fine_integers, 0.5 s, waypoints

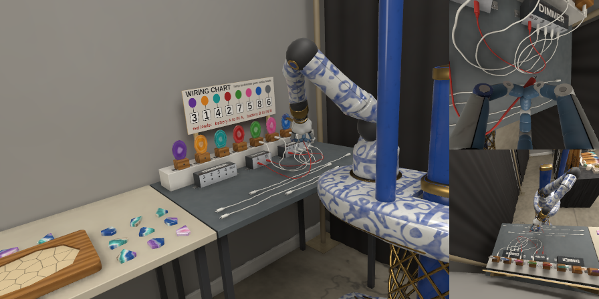R 476 -115 968, 36 -48 -80, -48 -83 28, 1, tips 0 -8 133, 5 3 130, -7 7 134. Base. Camera -491 943 1347, 81 -52 -26, -56 -82 -11
47622,-11491,96781,25760,-5783,6720,62,0,-838,13299,531,349,13010,-736,704,13357,0,0,0

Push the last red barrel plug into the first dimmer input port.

52775,2183,95613,26763,-926,8324,726,0,770,12021,-1074,-652,11534,1266,-797,11278,14,2,0
